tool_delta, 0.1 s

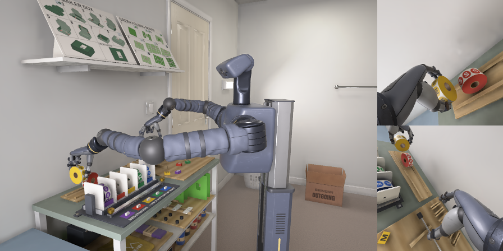R -212 300 1396, 0 100 0, -100 0 -1, 90, tips 15 -6 124, 24 99 126, 7 99 125, -10 40 66, -21 39 59. L -485 375 1067, -30 95 -5, 87 25 -43, 71, tips 15 -3 125, 24 -90 125, 6 -89 125, -10 -41 57, -22 -41 52. Base. Camera 492, 0 16 99, 100 0 0

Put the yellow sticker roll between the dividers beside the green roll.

R500499500t500500500i500501500m500500500r500499500l499500500 L505513449496501501485t501485500i500508501m500507499r500500499l500500500 B500500500
